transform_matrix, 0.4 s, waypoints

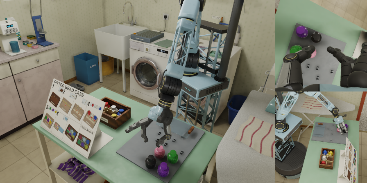R 634 410 943, 39 12 -91, 62 -77 16, 39, tips 0 -32 176, 30 124 157, 0 30 178, -30 124 157. Camera 1099 1036 1670, -45 -74 -51, -86 51 1
matrix: 0.677 0.622 0.393 0.634 0.631 -0.766 0.123 0.410 0.377 0.164 -0.911 0.943; gripper: 0.039; thumb: 0.000 -0.032 0.176; index: 0.030 0.124 0.157; middle: 0.000 0.030 0.178; ring: -0.030 0.124 0.157

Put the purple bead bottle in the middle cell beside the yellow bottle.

matrix: 0.780 0.491 0.388 0.626 0.514 -0.856 0.051 0.506 0.357 0.159 -0.920 0.931; gripper: 0.038; thumb: 0.000 -0.033 0.176; index: 0.030 0.125 0.157; ring: -0.030 0.125 0.158
